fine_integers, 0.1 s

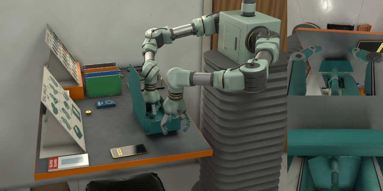R 496 -51 -3, 1 0 -100, -86 51 -1, 15, tips 0 -16 127, 14 7 127, -14 7 127. L 502 289 114, -1 -19 -98, 88 47 -9, 78, tips 0 47 146, 41 -23 146, -41 -24 147. Base. Camera 994 1624 887, -24 -88 -40, -96 28 -3
49552,-5116,-342,-15444,27277,-57,1529,0,-1621,12715,1360,723,12690,-1352,722,12703,50228,28868,11425,15534,26144,-2503,7779,0,4680,14613,4065,-2344,14648,-4064,-2352,14661,0,0,0

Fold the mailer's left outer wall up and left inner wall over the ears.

49353,-5286,-1390,-15492,27359,-59,2775,0,-2178,13198,1846,1102,13166,-1900,1058,13210,50136,25878,6840,14897,25077,-4973,6735,0,4380,14613,3765,-2144,14548,-3764,-2152,14561,1,6,-1
